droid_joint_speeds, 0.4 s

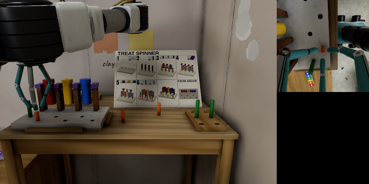R joints 107 29 -91 131 -80 86 131, 293 -17 84, 0 2 -100, -87 50 1, 28, tips 0 -20 199, 18 10 199, -18 10 199. Torso joints 282. Camera -298 -439 287, 97 9 -24, 9 -100 -1

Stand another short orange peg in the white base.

[0.03, 0.13, 0.04, 0.03, 0.06, 0.04, -0.09, 0.84, 0.000, 0.000, 0.000, 0.000, 0.000, 0.000, 0.000, 0.000, 0.000, 0.000]
